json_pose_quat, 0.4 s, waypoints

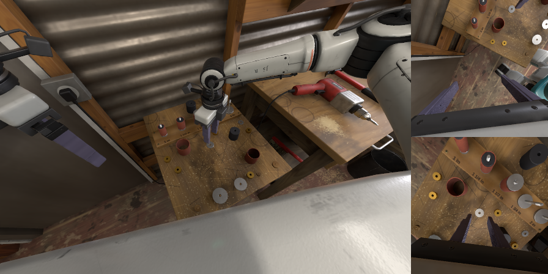R 454 -103 826, 0 0 -100, 71 -71 0, 47. L 370 250 989, 0 0 -100, -64 -77 0, 128. Base. Head -12 55. Camera 141 -15 1276, 56 -12 -82, -21 -98 0
{"right": {"position": [0.454, -0.103, 0.826], "rotation": [0.000, -0.924, -0.383, 0.002], "gripper": 0.047}, "left": {"position": [0.370, 0.250, 0.989], "rotation": [0.001, -0.940, 0.342, 0.001], "gripper": 0.128}, "base": [0.000, 0.000, 0.000], "head": [-0.210, 0.958]}

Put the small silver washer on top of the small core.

{"right": {"position": [0.453, -0.103, 0.763]}, "head": [-0.211, 0.958]}
